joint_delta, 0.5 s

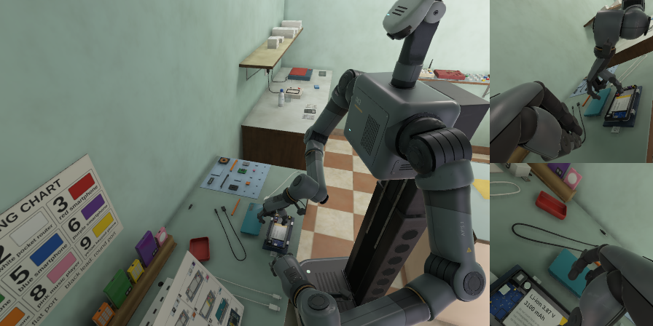R joints 16 21 -73 105 -16 -91 92, 403 13 882, 0 -1 -100, 97 -25 0, 43, tips 17 4 123, 27 82 117, 6 43 75, -13 40 67. L joints -12 35 12 90 -81 84 93, 408 284 981, 7 -43 -90, -34 84 -43, 0, tips 16 -41 123, 24 -52 125, 6 -51 124, -13 -52 121. Torso joints 797. Base. Camera 530 687 1687, -3 -80 -60, -100 6 -3

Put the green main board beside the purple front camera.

R448667595585552576487473t500521485i499485491m500500500r500500500 L500500500500500500500501t500497499i500502499m500501500r500500500 B500500500
